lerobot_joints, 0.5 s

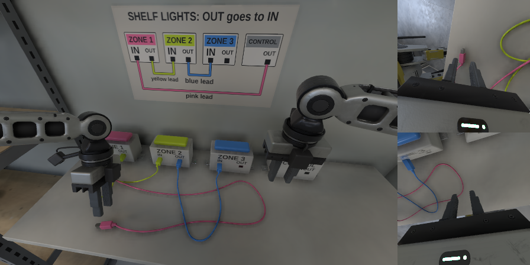R joints 92 59 -88 121 93 -92 73, 376 -218 129, 1 1 -100, -19 -98 -1, 28. L joints 102 45 -118 102 111 -85 133, 364 227 57, -39 5 -92, 91 -12 -40, 28. Torso joints 363. Base. Head -3 36. Camera 127 -5 452, 81 -4 -59, -5 -100 0
{"right_j1.pos": 92.4, "right_j2.pos": 58.6, "right_j3.pos": -88.4, "right_j4.pos": 120.7, "right_j5.pos": 92.8, "right_j6.pos": -91.7, "right_j7.pos": 73.0, "right_grip.pos": 25, "left_j1.pos": 101.5, "left_j2.pos": 45.2, "left_j3.pos": -118.4, "left_j4.pos": 101.5, "left_j5.pos": 111.0, "left_j6.pos": -85.5, "left_j7.pos": 132.5, "left_grip.pos": 26, "t1.pos": 362.9, "forward.pos": 0.0, "left.pos": 0.0, "turn_left.pos": 0.0, "pan.pos": -3.1, "tilt.pos": 36.1}

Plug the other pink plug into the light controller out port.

{"right_j1.pos": 93.9, "right_j2.pos": 74.6, "right_j3.pos": -86.4, "right_j4.pos": 126.1, "right_j5.pos": 95.5, "right_j6.pos": -95.2, "right_j7.pos": 62.6, "right_grip.pos": 25, "left_j1.pos": 101.2, "left_j2.pos": 45.2, "left_j3.pos": -120.0, "left_j4.pos": 100.2, "left_j5.pos": 114.4, "left_j6.pos": -82.8, "left_j7.pos": 138.7, "left_grip.pos": 25, "t1.pos": 362.5, "forward.pos": 0.0, "left.pos": 0.0, "turn_left.pos": 0.0, "pan.pos": -3.1, "tilt.pos": 36.1}
